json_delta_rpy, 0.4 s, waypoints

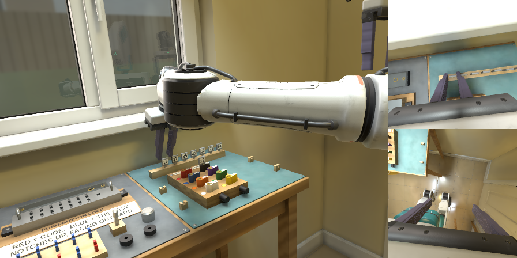R 304 -205 1145, 0 0 -100, 0 -100 0, 128. L 694 288 922, 43 0 -90, 1 -100 0, 27. Base. Camera -37 627 1174, 83 -52 -22, -55 -83 -9

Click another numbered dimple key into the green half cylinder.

{"right": {"position": {"x": -0.2, "y": 0.1, "z": 0.1}}, "left": {"position": {"x": 0.0, "y": -0.1, "z": -19.6}, "grip": 0.00}, "base": {"forward": -0.1, "left": 0.0, "turn_left": 0.0}}
